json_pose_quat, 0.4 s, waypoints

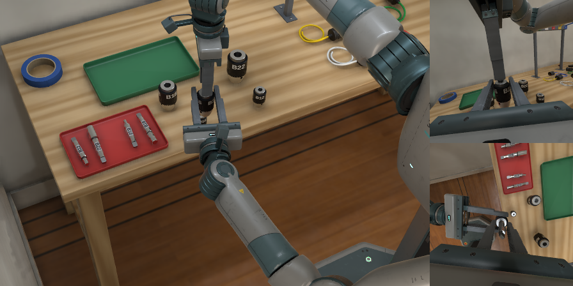R 415 -474 229, 0 0 -100, -34 -94 0, 32. L 414 -480 195, -34 -94 -1, -94 34 0, 43. Camera 870 407 1242, -30 -55 -78, -89 45 3
{"right": {"position": [0.415, -0.474, 0.229], "rotation": [0.001, -0.985, 0.175, -0.001], "gripper": 0.032}, "left": {"position": [0.414, -0.480, 0.195], "rotation": [0.577, 0.409, -0.579, 0.405], "gripper": 0.043}}

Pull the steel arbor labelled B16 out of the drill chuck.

{"right": {"position": [0.414, -0.474, 0.229]}, "left": {"position": [0.413, -0.479, 0.205], "rotation": [0.580, 0.408, -0.578, 0.405], "gripper": 0.032}}
